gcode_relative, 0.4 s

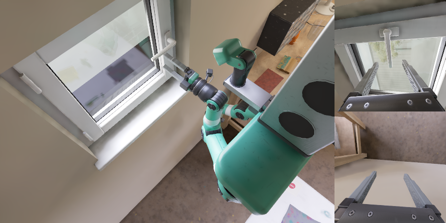R 357 -175 982, 0 0 -100, 0 100 0, 80. L 473 58 1735, 98 11 17, 17 0 -99, 69. Camera 36 410 2401, 37 -27 -89, -69 -72 -6

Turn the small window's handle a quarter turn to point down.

T2 G91 G1 X36.5 Y2.5 Z7.2 A0.0 B-0.2 C0.2 S15.9
